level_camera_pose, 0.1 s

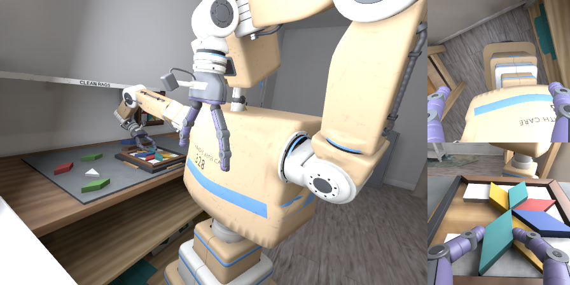R -298 316 996, 73 51 -46, -53 0 -85, 33, tips 0 -26 146, 0 24 147. L -12 112 376, 0 100 0, -61 0 79, 126, tips 0 75 146, 0 -74 147. Base. Camera 1145, 3 24 97, 99 -11 0
R426579499573551454447500415033t500500500i500500500 L497528344500600500439500579126t500500500i500500500 B500500500

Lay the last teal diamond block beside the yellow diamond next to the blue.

R426579499573551455447500415034t500498500i500501501
